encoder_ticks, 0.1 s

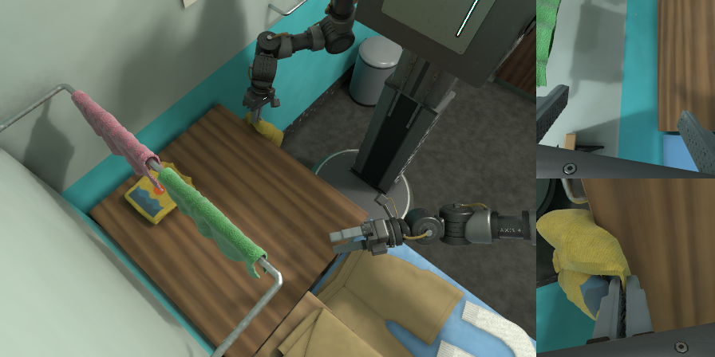R joints -13 2 33 107 -69 -70 -52, 328 -368 831, 29 2 -96, 96 1 29, 4. L joints 39 44 -93 100 32 -10 -39, 553 145 1004, 76 -61 -21, -17 12 -98, 110. Torso joints 930. Base. Camera 854 218 1882, -32 -33 -89, -68 73 -2
1895,2075,2425,3263,1268,1251,1458,4,2491,2549,985,3181,2408,1931,1605,110,930,0,0,2048

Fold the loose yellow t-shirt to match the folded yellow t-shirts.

1930,2086,2413,3230,1267,1235,1466,0,2491,2549,985,3181,2408,1931,1604,110,930,0,0,2048
